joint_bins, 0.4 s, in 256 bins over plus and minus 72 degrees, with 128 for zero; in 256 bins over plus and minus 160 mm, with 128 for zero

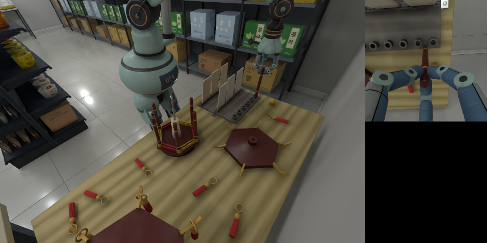R joints -20 41 93 -2 41 -27, 507 193 169, 0 1 -100, 65 76 0, 7, tips 0 -13 146, 9 5 146, -10 6 146. Torso joints 318. Base. Camera 649 -595 562, -47 55 -69, 81 58 -8

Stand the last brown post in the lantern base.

140 116 147 129 121 115 0 128 128 128 128 128 128 128 128 128 128 128 128 128
